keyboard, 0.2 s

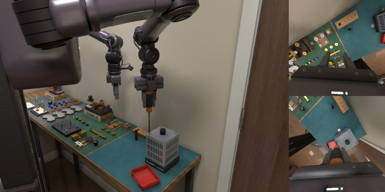R 15 349 817, 0 100 0, 96 0 27, 29. L -159 401 1070, 0 100 0, 24 0 -97, 44. Base. Camera 647, 0 36 93, 100 1 0

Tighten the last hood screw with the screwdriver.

R> a1 s1 q23 x29
